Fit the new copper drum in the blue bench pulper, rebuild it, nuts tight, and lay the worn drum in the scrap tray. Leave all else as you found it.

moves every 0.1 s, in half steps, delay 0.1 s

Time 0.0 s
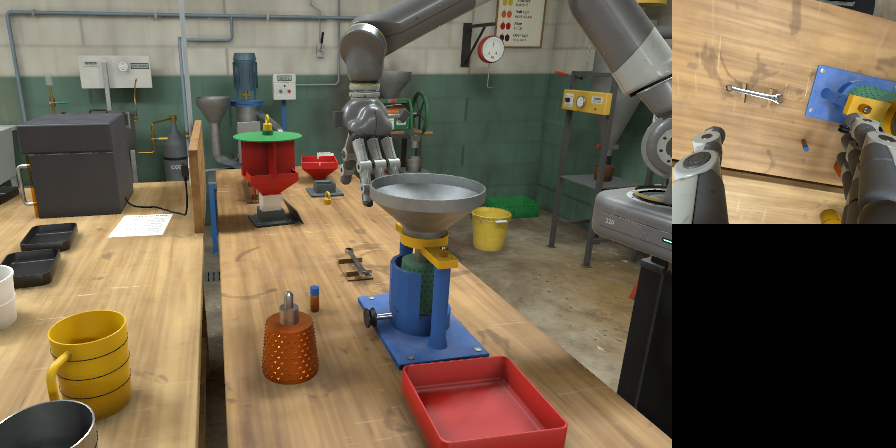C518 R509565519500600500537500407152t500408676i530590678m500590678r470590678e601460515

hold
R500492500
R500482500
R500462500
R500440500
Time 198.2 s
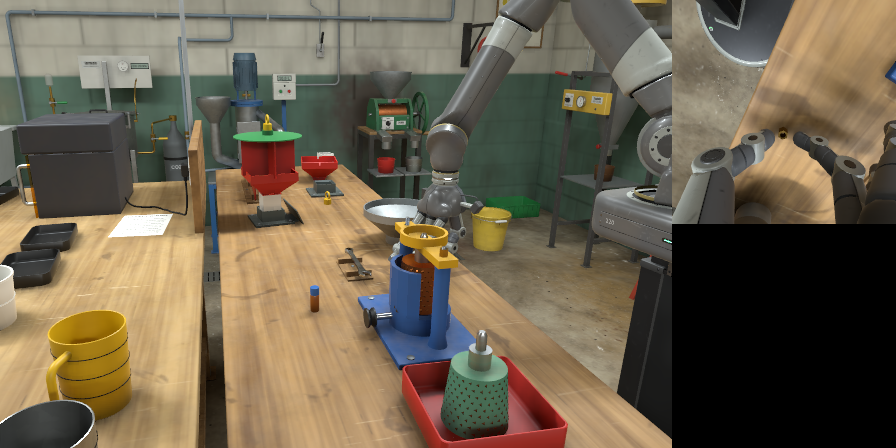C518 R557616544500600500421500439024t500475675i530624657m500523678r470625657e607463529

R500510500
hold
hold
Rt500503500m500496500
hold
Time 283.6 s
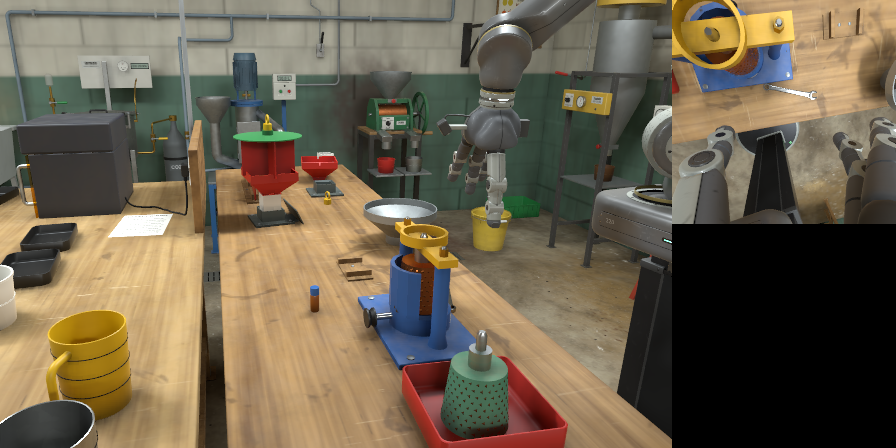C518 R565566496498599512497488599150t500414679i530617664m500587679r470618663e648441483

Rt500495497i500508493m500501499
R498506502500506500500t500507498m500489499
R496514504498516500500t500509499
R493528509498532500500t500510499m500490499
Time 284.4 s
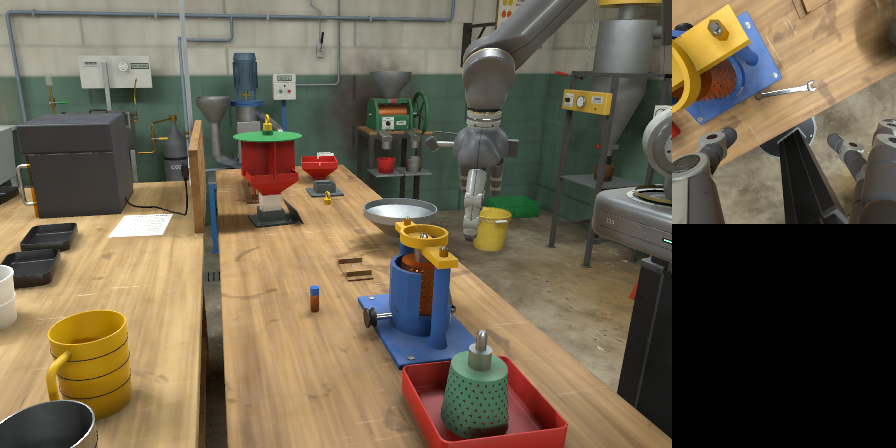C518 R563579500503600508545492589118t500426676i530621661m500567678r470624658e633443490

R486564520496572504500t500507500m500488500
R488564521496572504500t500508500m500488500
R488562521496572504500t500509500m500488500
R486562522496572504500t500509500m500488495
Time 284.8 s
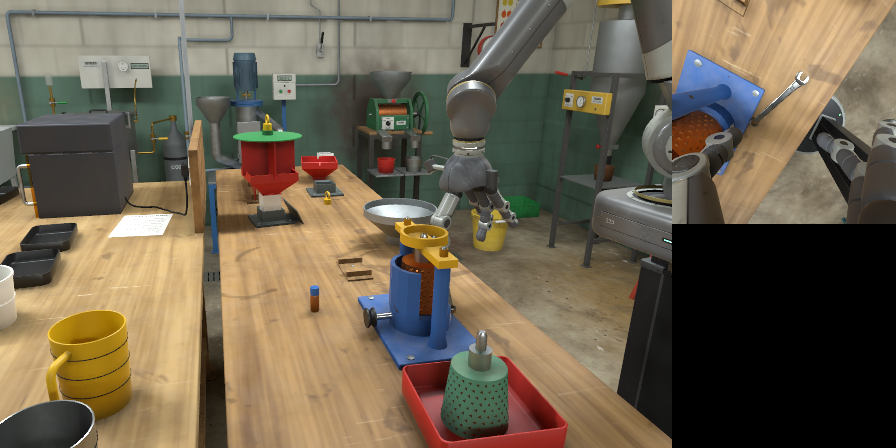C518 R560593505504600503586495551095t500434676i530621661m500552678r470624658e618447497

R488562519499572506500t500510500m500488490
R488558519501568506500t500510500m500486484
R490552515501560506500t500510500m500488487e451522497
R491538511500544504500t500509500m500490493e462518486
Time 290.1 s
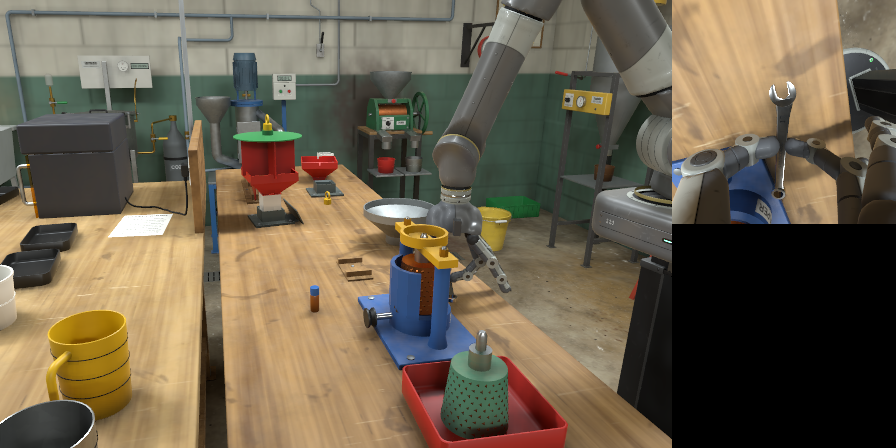C518 R556615510500600500599500489005t500482659i530609668m500511660r470609668e596458491

Rt500505497i500496503m500493496r500495503
Ri500494504m500492496r500494503
Ri500493504m500492495r500494503
R500494500r500493503
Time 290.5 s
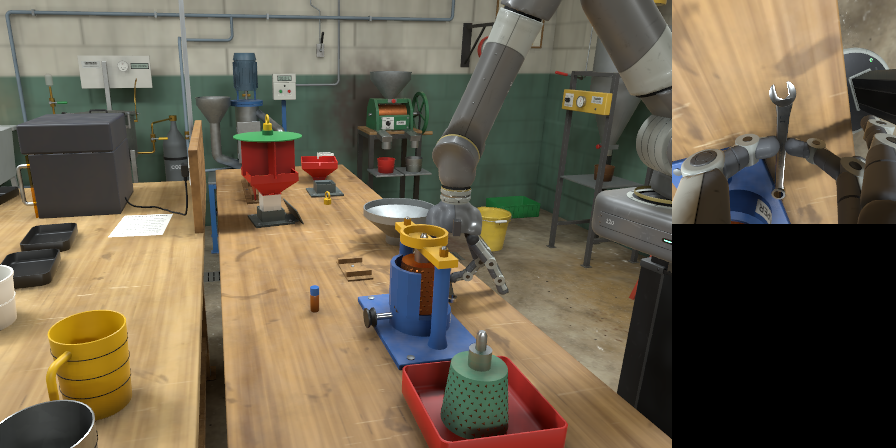C518 R556616510500600500599500489005t500482658i530604672m500511660r470603672e596458491

R498488500500498500500i500496502r500494503
R498476502500494500500i500496502r500495503
R496466502500490500500
R491466505500480500500
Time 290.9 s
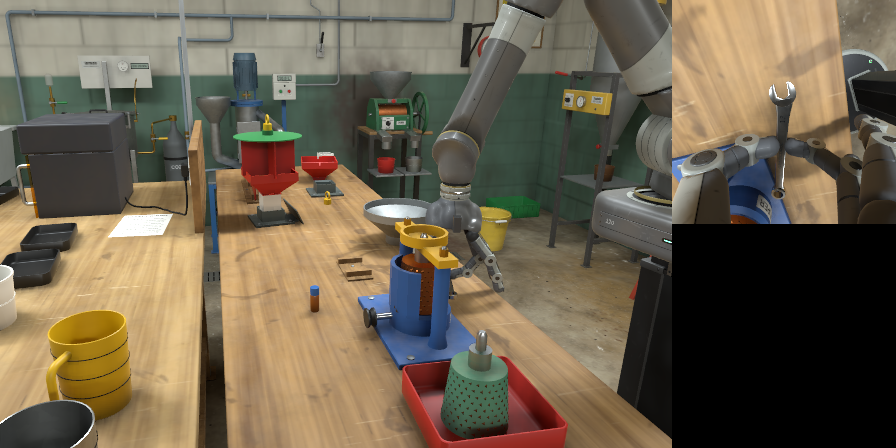C518 R555612510500600500600500493005t500482659i530598675m500511660r470597675e600455491

R485476508500470500500i500498501r500498501
R481486510500466500500
R481494512500464500500
R483500510500464500500
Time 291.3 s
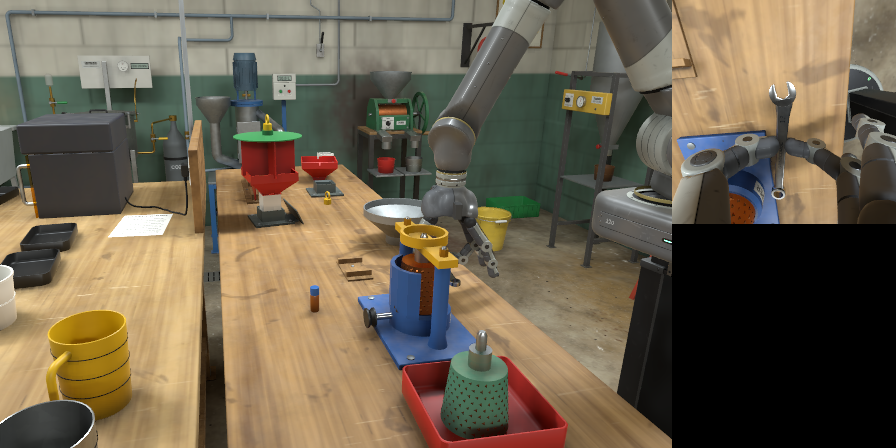C518 R552607512500600500599500515005t500482659i530596676m500511660r470595676e601455492

R481500510500464500500
R481500510500462500500
R481500512500464500500
R483502512500464500500
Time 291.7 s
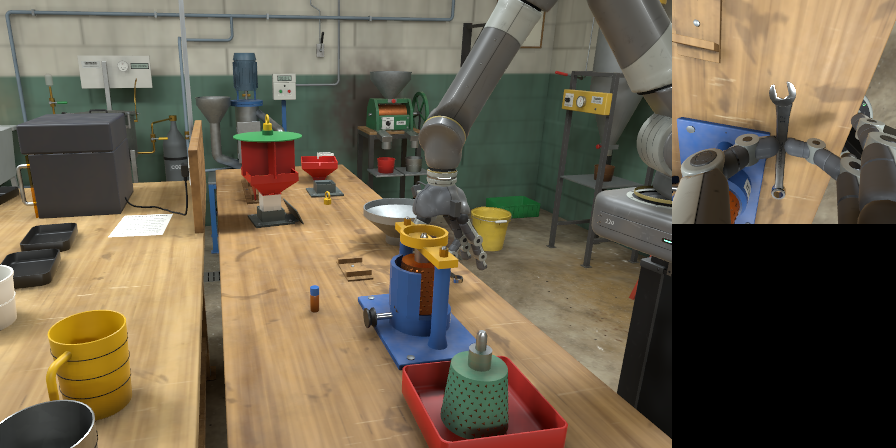C518 R548607514500600500590500543005t500482659i530596676m500511660r470595677e599456496

R483502510500464500500
R481500510500464500500e495506525
R481500510500462500500e495506525
R481500512500464500500
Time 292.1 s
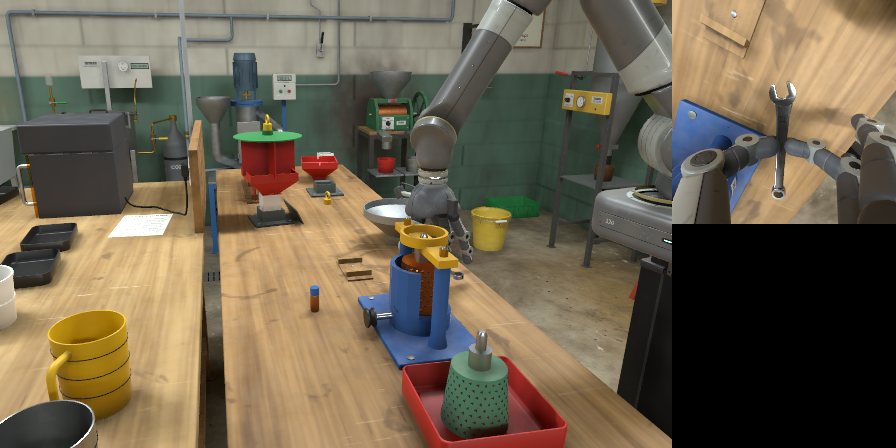C518 R544608517500600501575499566005t500482659i530596676m500511660r470595677e598458500

R483502510498464500500
R483500508498464500500
R483500510500464500500
R481500512500464502500
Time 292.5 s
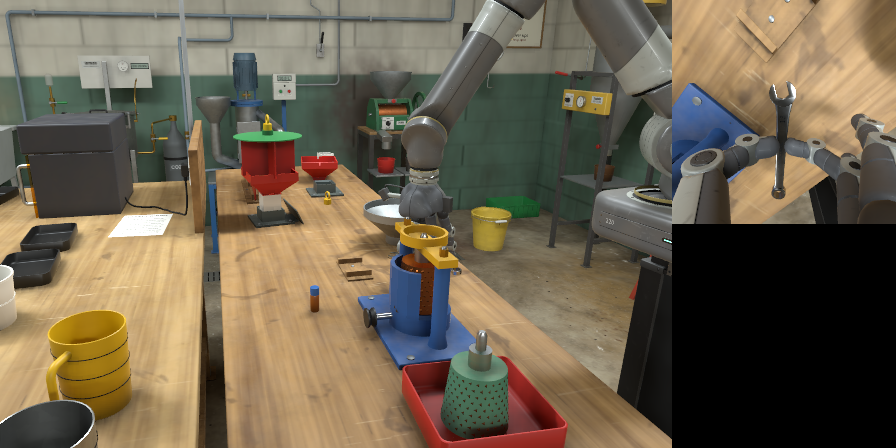C518 R540608519500600500553500585005t500482659i530596676m500511660r470595677e596459504

R481502510500462502500
R483500512500462500500
R481500510500464500500
R481502510500464500500
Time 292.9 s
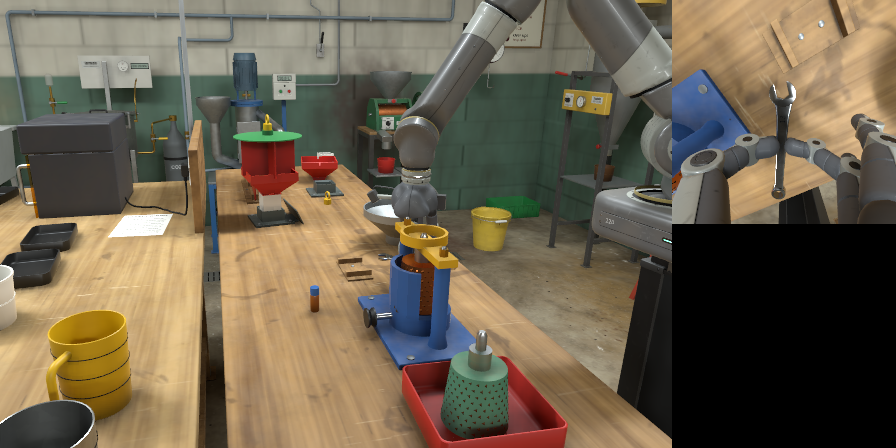C518 R536608521500600500530500595005t500482659i530596676m500511660r470595677e595461507

R483502510500464500500
R483500510500464500500
R481500510500464500500
R483500510500464500500
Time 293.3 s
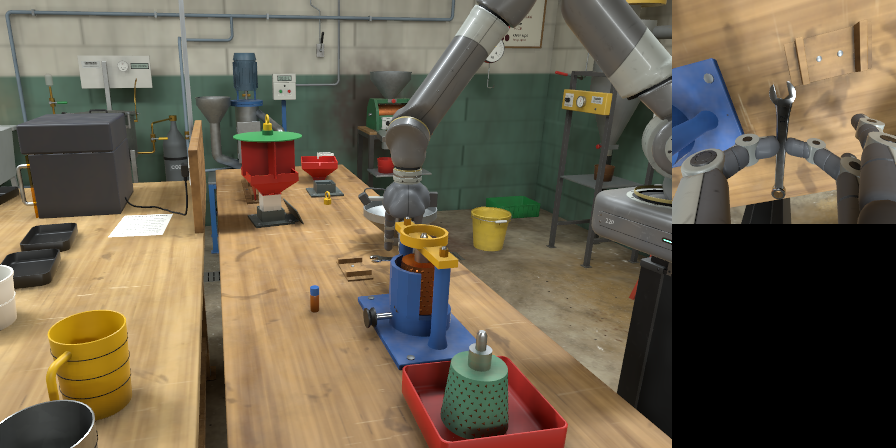C518 R532608524500600500502500600005t500482659i530596676m500511660r470595677e594463510

R481500512500464500500e499510524
R483500510500462500500
R483500510500464500500
R481500510500464500500
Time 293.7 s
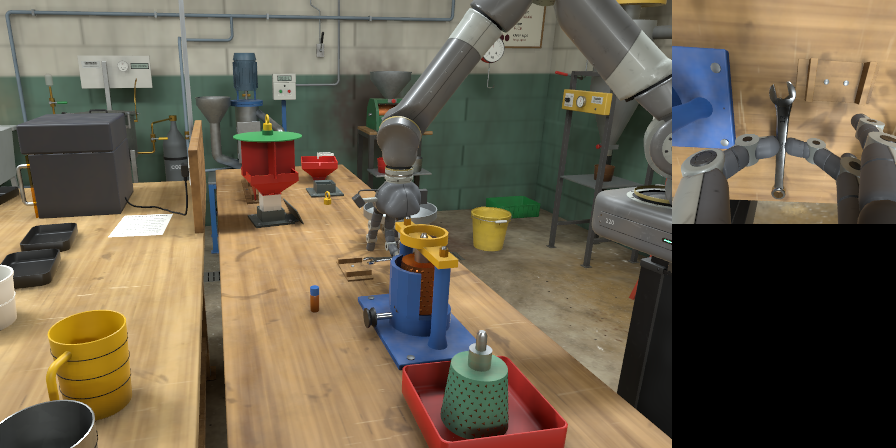C518 R528609526500600500474500596005t500482659i530596676m500511660r470595677e593465515

R481500510500464500500
R483502512500464500500
R481502510500464502500
R483500510500462500500
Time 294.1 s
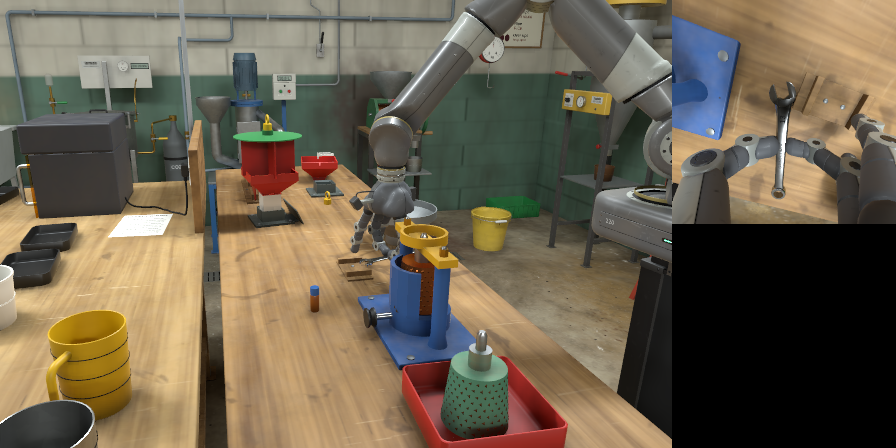C518 R524609529500600500445500583005t500482659i530596676m500511660r470595677e591469519

R483500510500464500500
R481500512500464500500
R481500510500464500500
R483502510500464500500
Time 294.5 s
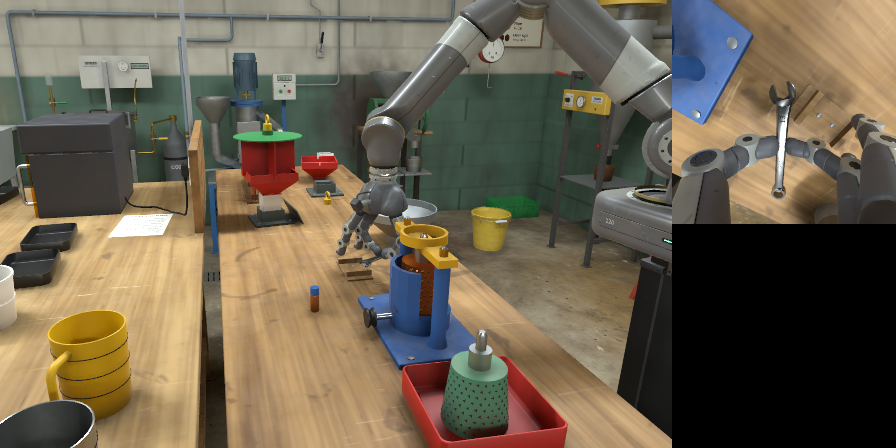C518 R520609531500600500423500564005t500482659i530596676m500511660r470595677e590472523

R481502510500462500500e497516525
R481500510500462500500
R483500512500464502500
R483500510500464502500
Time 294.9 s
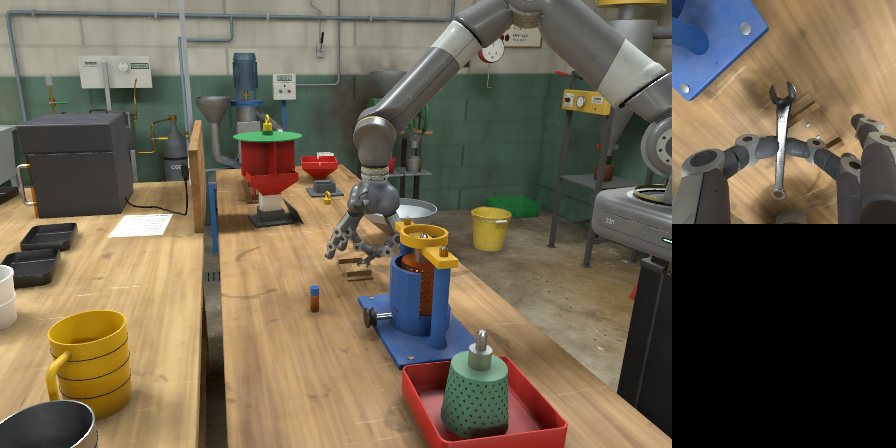C518 R516610533500600500410500543005t500482659i530596676m500511660r470595677e589474527

R483500510500464500500
R481502510500464500500
R481500510500464500500
R483500510500462500500
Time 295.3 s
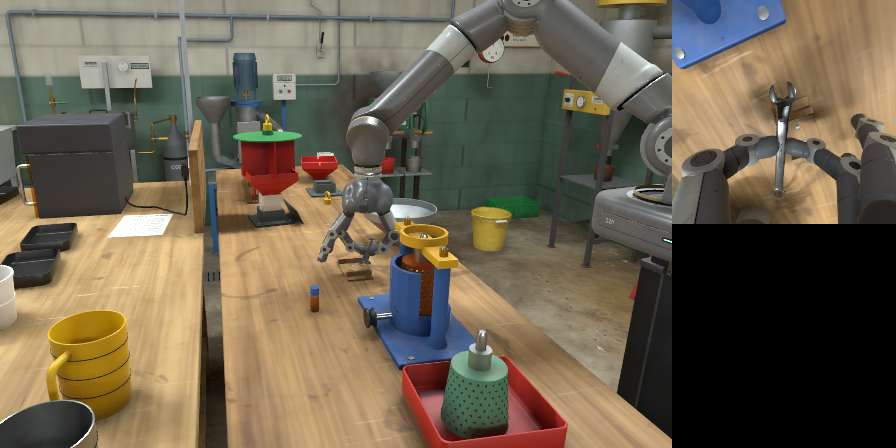C518 R512610536500600500401500513005t500482659i530596676m500511660r470595677e588478531

R483500512500464500500
R483504510500468500500
R485508508500472500500
R491510505500482500500
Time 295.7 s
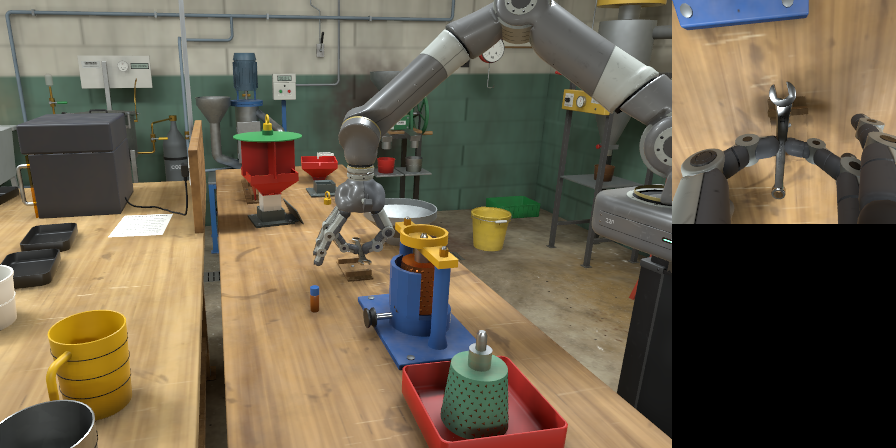C518 R508611538500600500401500486005t500482659i530596676m500511660r470595677e586482533

R498512502500492500500
R500508500
hold
hold
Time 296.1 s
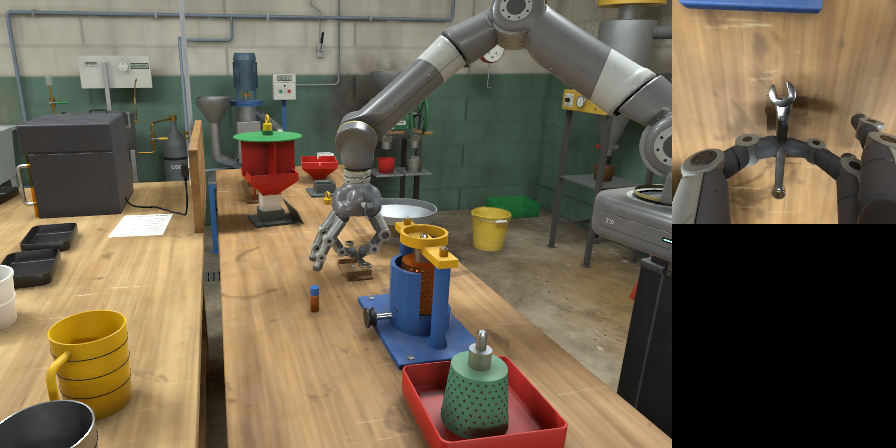C518 R507613538500600500402500480005t500482659i530596676m500511660r470595677e585484534

hold
hold
R500506500
R500514498500498500500
R500518498
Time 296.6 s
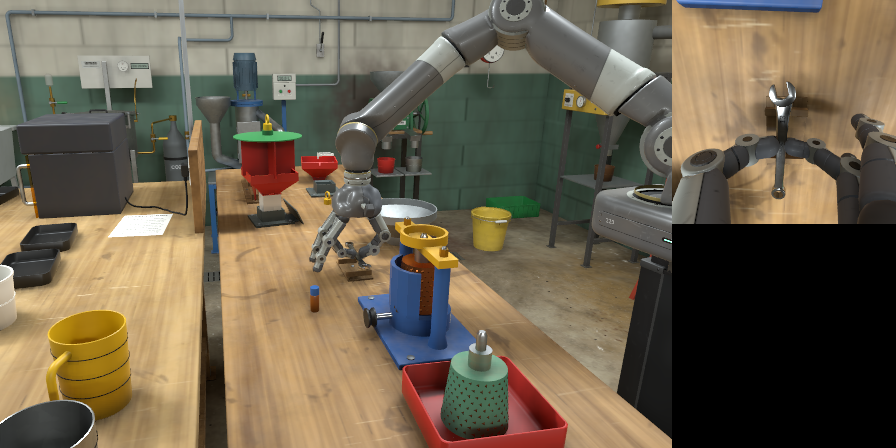C518 R507614538500600500402500480005t500482659i530596676m500511660r470595677e585484534

R500516500
R500514500
R500510500
R500506500
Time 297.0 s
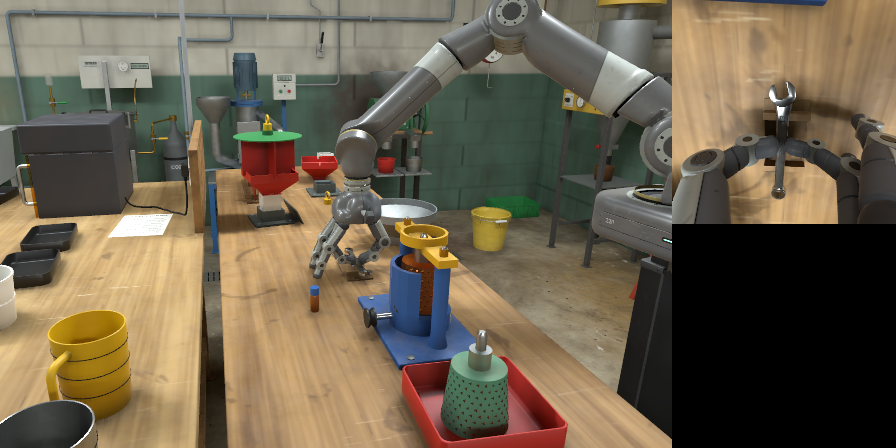C518 R507617538500600500402500479005t500482658i530596676m500511660r470595677e584486534

hold
hold
Rt500503498m500496498
Rt500500501m500499500
